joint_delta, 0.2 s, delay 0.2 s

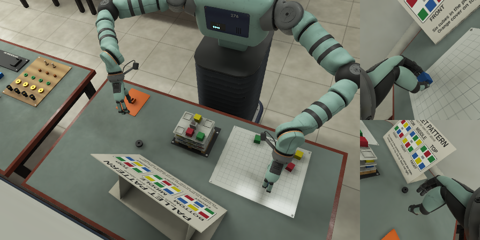R joints 66 76 -54 105 94 -60 46, 560 -248 150, -5 14 -99, 94 33 0, 38, tips 12 13 105, 18 64 105, 3 64 105. L joints 61 71 -58 89 74 -58 58, 613 350 67, 0 0 -100, -100 -1 0, 20, tips 13 -23 104, 18 -55 105, 3 -55 105. Torso joints 205. Base. Camera 1018 315 1008, -46 -32 -83, -44 89 -11

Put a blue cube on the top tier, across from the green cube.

R500500500500500500500501t500500500i500500500 L531486495670468347718485t503482495i500512496m500506498 B500500500
